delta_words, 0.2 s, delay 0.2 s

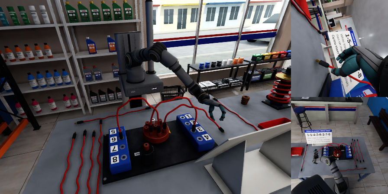R 346 458 568, -4 70 -71, 61 -55 -58, 28, tips 13 19 104, 18 60 105, 3 60 106. Base. Camera 531, -2 48 88, 100 5 0

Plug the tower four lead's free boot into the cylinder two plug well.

R right 14 down 30 near 12 ccw 2 tipleft 3 open 1t500500500i500501500m500500500
